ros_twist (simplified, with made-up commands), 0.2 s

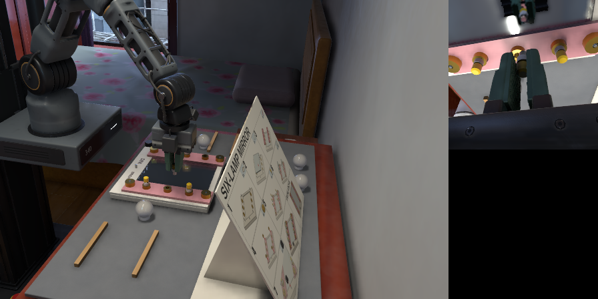R 472 -161 105, 0 0 -100, 100 0 0, 11. Base. Camera 716 -966 599, -13 87 -47, 98 18 6

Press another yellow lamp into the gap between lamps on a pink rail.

twist: {linear: {x: -0.040, y: -0.073, z: -0.006}, angular: {x: 0.00, y: 0.00, z: 0.00}}
gripper: {position: 0.006}
cmd_vel: {linear: {x: 0.000, y: 0.000}, angular: {z: 0.00}}
